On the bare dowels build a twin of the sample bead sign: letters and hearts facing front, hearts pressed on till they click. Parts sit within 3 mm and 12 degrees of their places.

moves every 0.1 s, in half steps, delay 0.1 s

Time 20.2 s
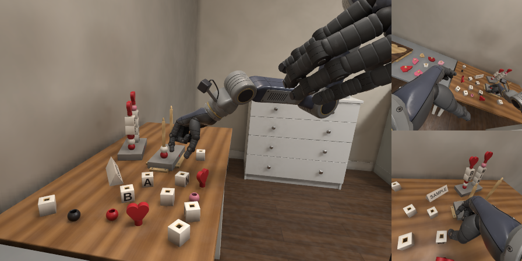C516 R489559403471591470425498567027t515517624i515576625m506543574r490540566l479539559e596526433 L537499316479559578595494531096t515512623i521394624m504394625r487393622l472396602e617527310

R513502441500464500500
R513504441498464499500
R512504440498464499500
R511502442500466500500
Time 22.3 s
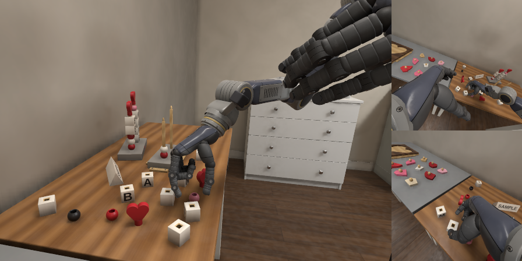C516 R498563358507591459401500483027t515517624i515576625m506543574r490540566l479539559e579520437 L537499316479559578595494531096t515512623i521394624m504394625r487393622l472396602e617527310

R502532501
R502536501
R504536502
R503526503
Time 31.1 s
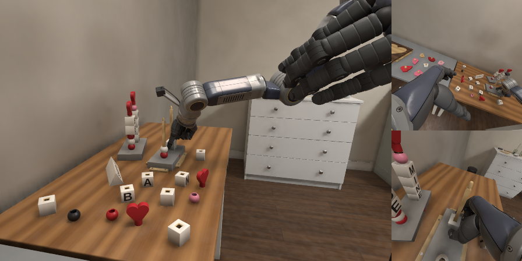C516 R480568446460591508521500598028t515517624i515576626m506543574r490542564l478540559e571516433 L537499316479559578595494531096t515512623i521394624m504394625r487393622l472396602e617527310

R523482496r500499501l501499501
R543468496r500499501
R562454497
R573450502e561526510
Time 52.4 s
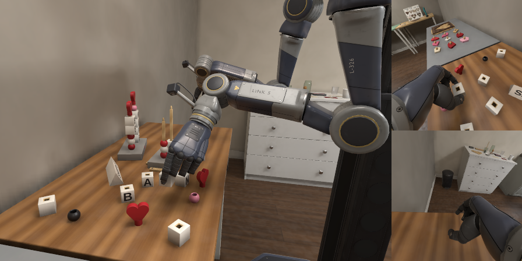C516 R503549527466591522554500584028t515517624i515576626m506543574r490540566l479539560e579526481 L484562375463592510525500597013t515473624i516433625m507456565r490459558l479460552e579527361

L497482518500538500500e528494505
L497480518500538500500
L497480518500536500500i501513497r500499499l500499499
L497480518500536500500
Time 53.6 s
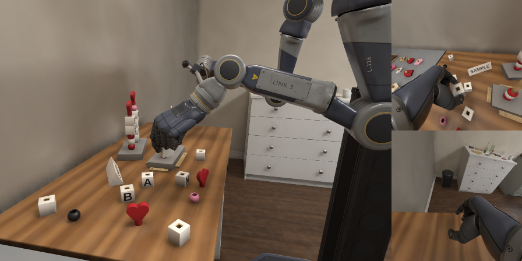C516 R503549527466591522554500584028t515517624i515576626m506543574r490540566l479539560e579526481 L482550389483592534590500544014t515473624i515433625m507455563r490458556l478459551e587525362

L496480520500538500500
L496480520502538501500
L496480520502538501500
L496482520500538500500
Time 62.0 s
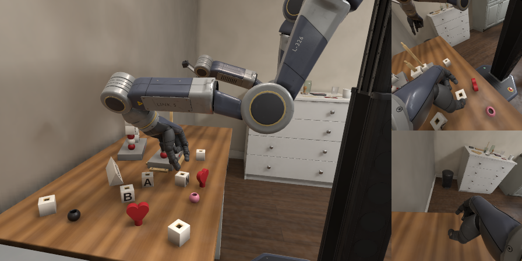C516 R503549527466591522554500584028t515517624i515576626m506543574r490540566l479539560e579526481 L491562394536592486463500407027t515483624i515424625m507457574r490459566l479461560e533519360

L503512499
L503524499
L503532499
L501536498
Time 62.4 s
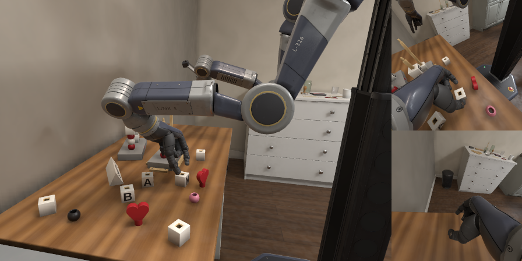C516 R503549527466591522554500584028t515517624i515576626m506543574r490540566l479539560e579526481 L491566394536592485463500407027t515483624i515424625m507457574r490459566l479461560e533519360

L501536498
L502526501
L502516501
hold
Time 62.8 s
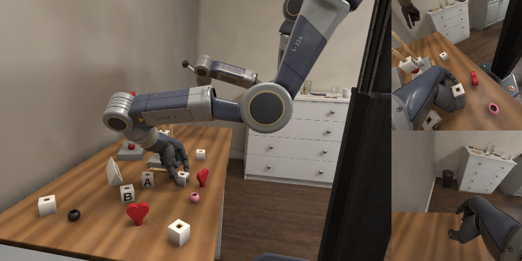C516 R503549527466591522554500584028t515517624i515576626m506543574r490540566l479539560e579526481 L491573394536592485463500407027t515483624i515424625m507457574r490459566l479461560e532519360

hold
Lt500496500i500504500
Lt500495500i500505500
Li500505500
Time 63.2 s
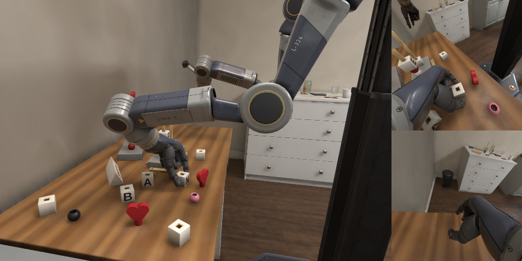C516 R503549527466591522554500584028t515517624i515576626m506543574r490540566l479539560e579526481 L491574394536592485463500407025t515481624i515426625m507457574r490459566l479461560e532519360

Lt500496500i500505500
Lt500497500i500505500
Lt500496500i500505500
Lt500496500i500505500
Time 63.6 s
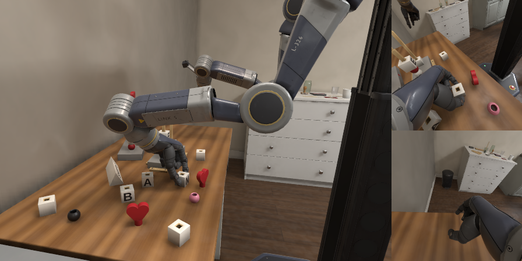C516 R503549527466591522554500584028t515517624i515576626m506543574r490540566l479539560e579526481 L491574394536592485463500407017t515476624i515432625m507457574r490459566l479461560e532519360

Lt500501500i500501500
Lt500496499i501506498m500500499l500500499
Lt501490498i502511497m500500497r500500497l500500497
L503498499t501485496i502514496
L503486499i501512497m500500497r500500497l501500497
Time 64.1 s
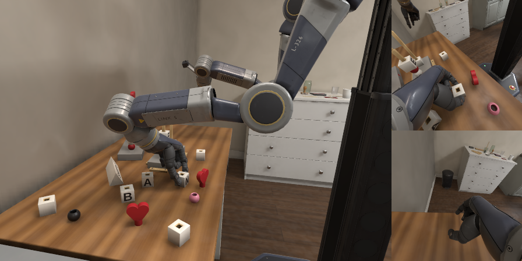C516 R503549527466591522554500584028t515517624i515576626m506543574r490540566l479539560e579526481 L491574394536592485463500407015t515476624i516435625m507456573r490459565l479460559e532519360

L501468498t501485496i501513496m500500497r500500497l501499498
L500442500t501486497m500500497l501500498e497498490
L500422504m500500497r499500497l500500498
L498414516500498500500m500500497l500500498
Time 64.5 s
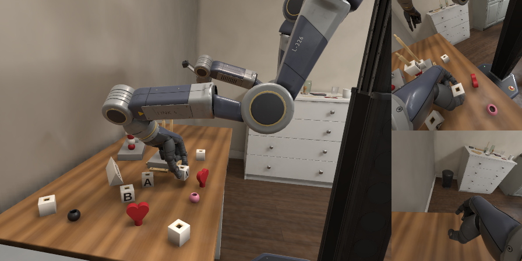C516 R503549527466591522554500584028t515517624i515576626m506543574r490540566l479539560e579526481 L491567394536592486463500407014t515474624i515434625m507456569r491459561l479460555e533519359

L495416533500496500500m500500497r500499497l500500498e476484490
L490426552501494498500e462474482
L484436565501494498500m500500497r500499498l500499498e451468487
L482438575501492498500e448464496
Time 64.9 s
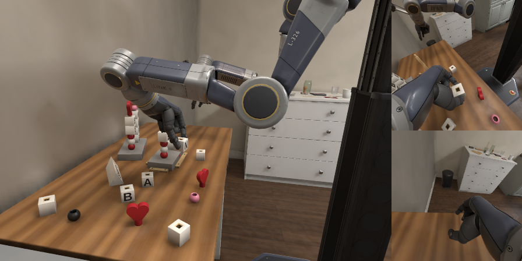C516 R503549527466591522554500584028t515517624i515576626m506543574r490540566l479539560e579526481 L489549401536592487466500406014t515474624i515435625m507456565r490459558l479460553e528516357

L484440578500490500500e452464513
L483440579502492501500m500499499r500499499l500499499
L485442580502492501500
L482446581502490501500
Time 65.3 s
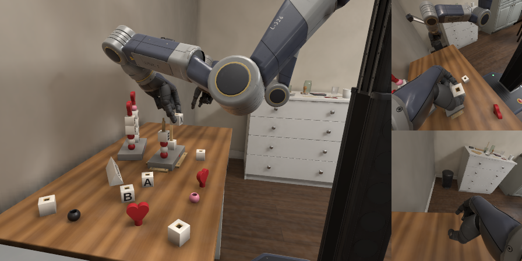C516 R503549527466591522554500584028t515517624i515576626m506543574r490540566l479539560e579526481 L485536418537592488471500404014t515474624i515435625m507456563r490458556l478459551e517509360

L482452581500490500500
L482466581500492500500
L484482576502492501500
L488492556502494501500
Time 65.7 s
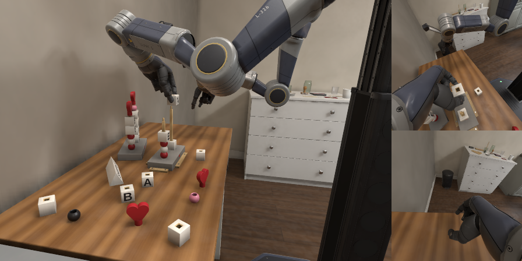C516 R503549527466591522554500584028t515517624i515576626m506543574r490540566l479539560e579526481 L481526437538592490477499403014t515474624i515435625m507455563r490458556l478458551e510501371

L493496534502496501500
L498498516
hold
L501500498
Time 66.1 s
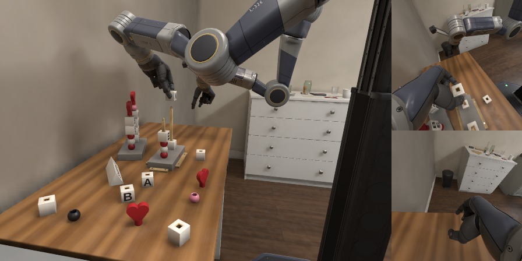C516 R503549527466591522554500584028t515517624i515576626m506543574r490540566l479539560e579526480 L479525446538592492480500402014t515474624i515435625m507455563r490458556l478458551e508497377

L501500498
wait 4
L503498497
hold
hold
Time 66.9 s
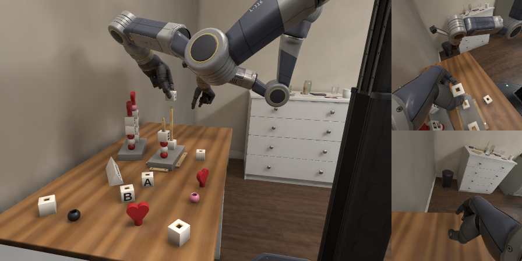C516 R503549527466591522554500584028t515517624i515576626m506543574r490540566l479539560e579526480 L479525446538592493480500402014t515474624i515435625m507455563r490458556l478458551e508497377

L503504497
L503510497
L503518499
L503524499502498501500
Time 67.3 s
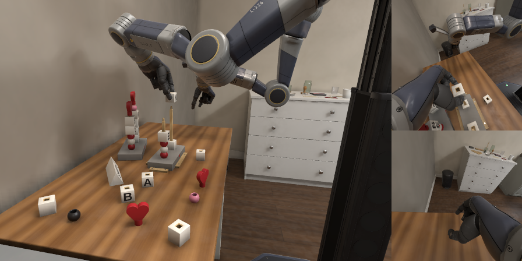C516 R503549527466591522554500584028t515517624i515576626m506543574r490540566l479539560e579526480 L479526446538592493480500402014t515474624i515435625m507455563r490458556l478458551e508498376

L503528499
L501530498
L503538499
L503552499
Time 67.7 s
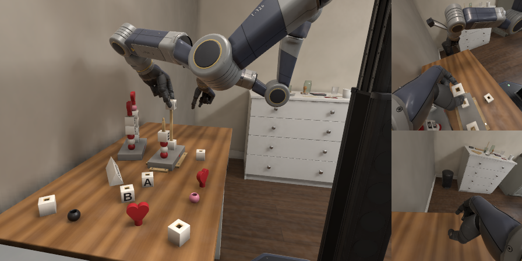C516 R503549527466591522554500584028t515517624i515576626m506543574r490540566l479539560e579526480 L479533446538592494481501402014t515474624i515435625m507455563r490458556l478458551e510500376

L503568497
L503578499500500500500
L501582498
L502576496
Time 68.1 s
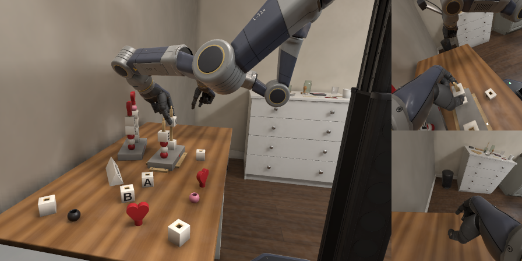C516 R503549527466591522554500584028t515517624i515576626m506543574r490540566l479539560e579526480 L479549446538592493481501402014t515474624i515435625m507455563r490458556l478458551e512502377

L503556497
L503536499t501490498i502510498
L503518499t500497499i500504499
Lt500501500i500499500
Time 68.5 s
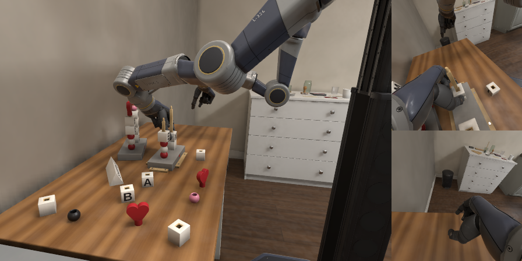C516 R503549527466591522554500584028t515517624i515576626m506543574r490540566l479539560e579526480 L479560446538592494481501402015t515474624i515434625m507455563r490458556l478458551e513502380

Lt500502500i500498500
Lt500503500i500497500
Lt500504500i500496500
Lt500506500i500492500m500501505r500500503l500502504
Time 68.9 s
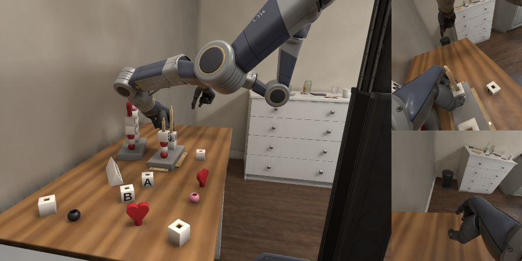C516 R503549527466591522554500584028t515517624i515576626m506543574r490540566l479539560e579526480 L479561446538592494481501402018t515477624i515432625m507455563r490458556l478458551e513502380

Lm500502507r500501504l500501503
Lm500502507r500502507l501502505
Lm499500506l500500503
Lm499499504r500501504l500500503
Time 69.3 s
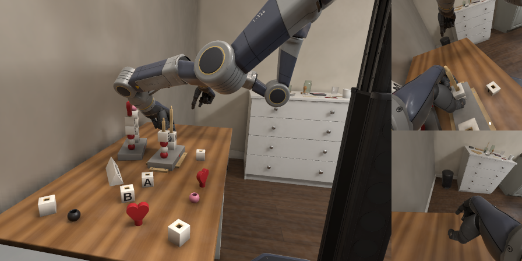C516 R503549527466591522554500584028t515517624i515576626m506543574r490540566l479539560e579526480 L479561446538592494481501402027t515482624i515424625m507458570r490460562l479460556e513502380

Lm500499503l500500502
Lr500500502
Lm500500501l501501502
hold
R502498496 L501496498
R502500486500498500500 L489488500
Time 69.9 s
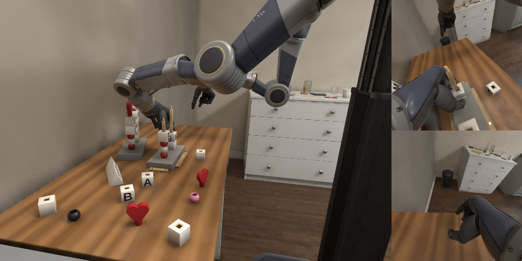C516 R503549527466591522554500584028t515517624i515576626m506543574r490540566l479539560e579526480 L479560446538592494481501402027t515483624i515424625m506457574r490460566l479461559e513502380

R503504471500494500500 L478476502
R505506446500492500500 L467454495500496500500
R505510424500488500500 L463434485500488500500e477478482
R506512410500486500500 L473420465500480500500
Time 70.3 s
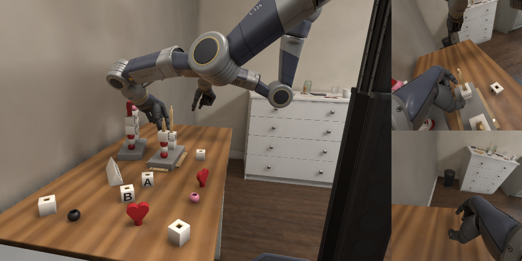C516 R503550518465591520550500586028t515517624i515576626m506543574r490540566l479539560e581527478 L473553446538592495484501401027t515483624i515424625m506457574r490460566l479461559e510498382

R507512403500484500500 L487414447500474500500
R508512402500484500500 L495410438500470500500
R507514403500484500500 L499408439501468498500
R504514405498484499500 L501410440501468498500
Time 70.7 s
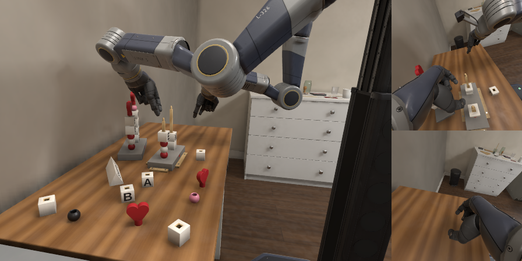C516 R504553497463591516540500592028t515517624i515576626m506543574r490540566l479539560e586528473 L470534435538592503504501400027t515483624i515424625m506457574r490460566l479461559e511502369

R504514405498484499500 L499414439499470497500
R506514405501484498500 L498428436499468497500
R506514405501484498500 L500446435498468499500
R506514405498482499500 L499478433500466500500
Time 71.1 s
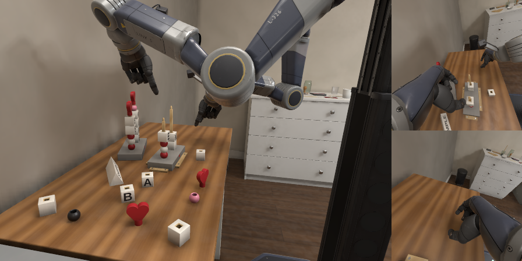C516 R504556476462592512528499596028t515517624i515576626m506543574r490540566l479539560e587528472 L469517422537592512529501404027t515483624i515424625m506457574r490460566l479461559e515506359

R507514403498482499500 L497506432501464498500
R507514403498484499500 L500522431501464498500
R505512407498484499500e442492504 L500528431498464499500
R504512411498484499500 L498530430498464499500
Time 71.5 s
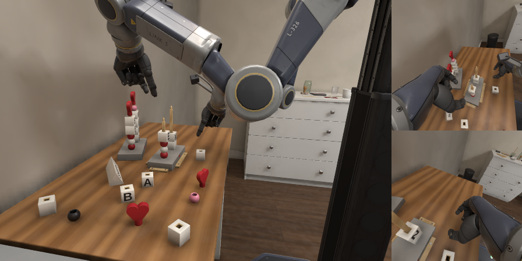C516 R505559454461592506516500599028t515517624i515576626m506543574r490540566l479539560e580527473 L468519407533592522554501416027t515483624i515424625m506457574r490460566l479461559e523513353

R504512422498486499500 L498530430500464500500
R504508443498490499500 L500530431500464500500e553526487
R504504465498494499500 L502530432500464500500
R502502484 L502530432500464500500
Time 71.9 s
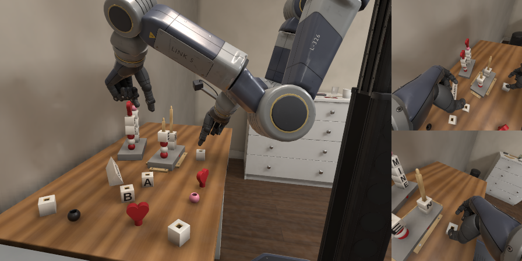C516 R505562439461592503507500600028t515517624i515576626m506543574r490540566l479539560e569525472 L467526391526592531576501434027t515483624i515424625m506457574r490460566l479461559e535519349

R502500496500498500500 L500530431498464499500
L499530433498462499500
L501530434500462500500
L500530431500464500500
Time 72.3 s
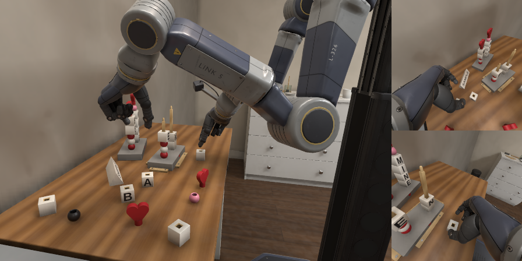C516 R505562437461592503506500600028t515517624i515576626m506543574r490540566l479539560e567525471 L466533376516592537591501459027t515483624i515424625m506457574r490460566l479461559e546524350

L500530431500464500500
L500530431500462500500
L501530434498462499500
L501530434498464499500
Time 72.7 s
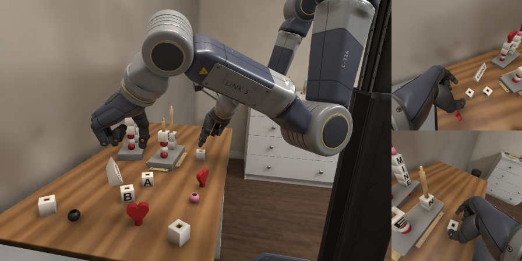C516 R505562437461592502506500600028t515517624i515576626m506543574r490540566l479539560e567525471 L465540361505591541599500486027t515483624i515424625m506457574r490460566l479461559e554526353

L501530434500464500500
L500528435500464500500
L500526442500466500500
L502520458500476500500
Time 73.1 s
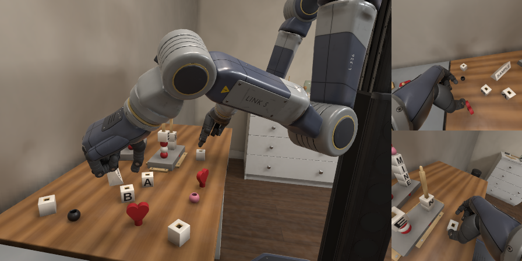C516 R505562437461592502506500600028t515517624i515576626m506543574r490540566l479539560e567525471 L464546346494591541599500513027t515483624i515424625m506457574r490460566l479461559e559527356

L502512473498486499500
L501504487497492501500
L502500496
L502498501500500500500
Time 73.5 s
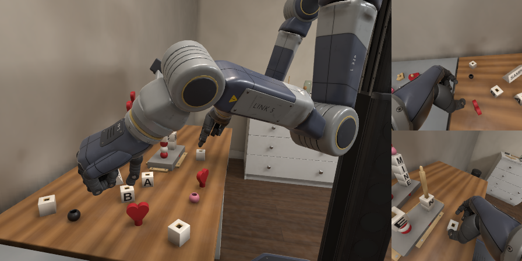C516 R505562437461592502506500600028t515517624i515576626m506543574r490540566l479539560e567525471 L464549341490591539597500524027t515483624i515424625m506457574r490460566l479461559e560527357

hold
hold
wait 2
L503498503
L502496505
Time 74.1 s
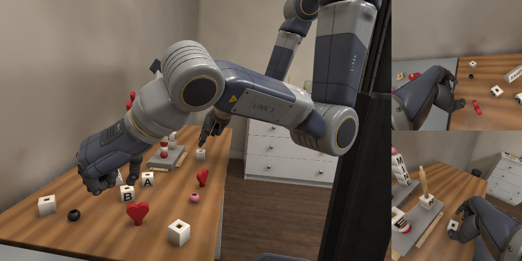C516 R505562437461592502506500600028t515517624i515576626m506543574r490540566l479539560e567525471 L464549341491591540597500523027t515483624i515424625m506457574r490460566l479461559e560527357

hold
hold
hold
R503506503
R503514503
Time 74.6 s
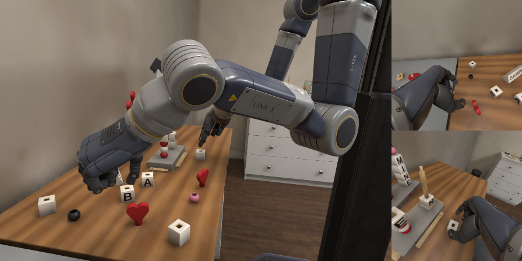C516 R505562437461592502506500600028t515517624i515576626m506543574r490540566l479539560e567525471 L464549341491591540597500523027t515483624i515424625m506457574r490460566l479461559e560527357

R502524501
R502532501
R504536502
R503536503
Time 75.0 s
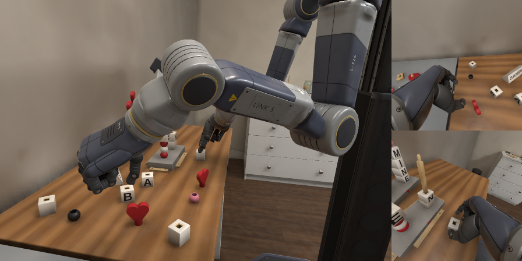C516 R506568438461592503506500600028t515517624i515576626m506543574r490540566l479539560e569525471 L464549341491591540597500523027t515483624i515424625m506457574r490460566l479461559e560527357

R503526503
R502516501
R502508501
hold
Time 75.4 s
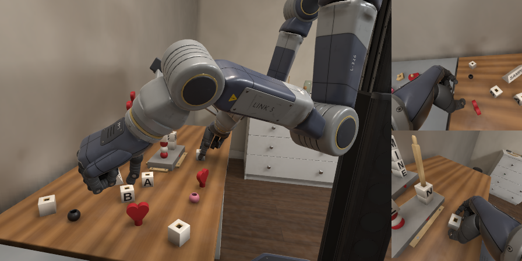C516 R506574438461592503506500600028t515517624i515576626m506543574r490540566l479539560e570526471 L464549341491591540597500523027t515483624i515424625m506457574r490460566l479461559e560527357

hold
Rt500504501i500495500
Ri500494500
Rt500504500i500494500
Rt500505500i500494500
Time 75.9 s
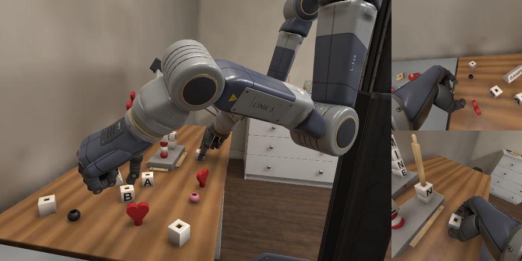C516 R506574438461592502506500600022t515521625i515572626m506543574r490540566l479539560e570526471 L464549341491591540597500523027t515483624i515424625m506457574r490460566l479461559e560527357

Rt500505500i500494500
Rt500505500i500494500
Rt500502500i500498500
Rt500505498i501494498l500500499
Rt501511497i502488496m500500497r500500497l500500498
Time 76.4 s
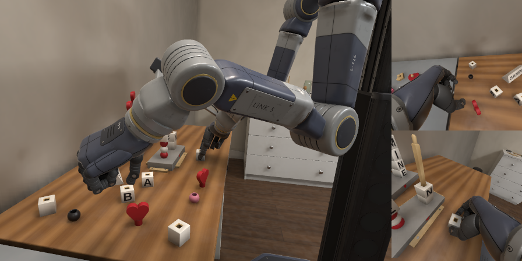C516 R506574438461592502506500600016t515524625i515567626m507543574r490540566l479539560e570526471 L464549341491591540597500523027t515483624i515424625m506457574r490460566l479461559e560527357

Rt501515496i502485495l501500497
R502496501i502486496m500500497r500500497
R502484501m500500497r500500497l501501497
R501470503m500500497r500500497
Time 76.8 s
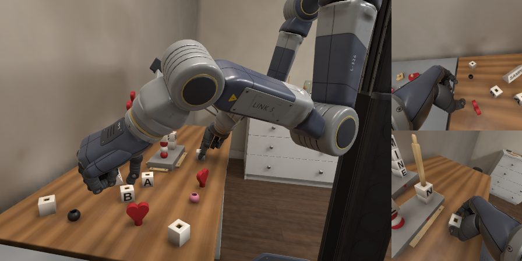C516 R506573438461592502506500600014t515525624i515565625m507543571r490540563l479539557e570526471 L464549341491591540597500523027t515483624i515424625m506457574r490460566l479461559e560527357

R500456504500494500500m500500497r500500497l500500498
R497446503500484500500m500500497r500500497l500500498
R494450504500474500500e517502516
R493460506500468500500m500500497r500501498l500501498e527504518
